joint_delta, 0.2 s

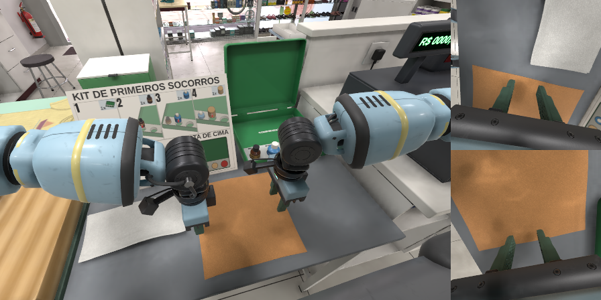R joints 128 50 -116 122 86 -72 -16, 419 -225 851, 0 -1 -100, 100 -4 0, 40. L joints 123 10 -108 102 -88 73 0, 417 -12 850, -1 1 -100, 100 -3 -1, 40. Torso joints 398. Base. Head -15 45. Camera 195 -22 1305, 68 -18 -71, -26 -97 0

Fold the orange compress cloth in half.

R508505469497486523494500 L495483487484490484503500 T494 B500500500
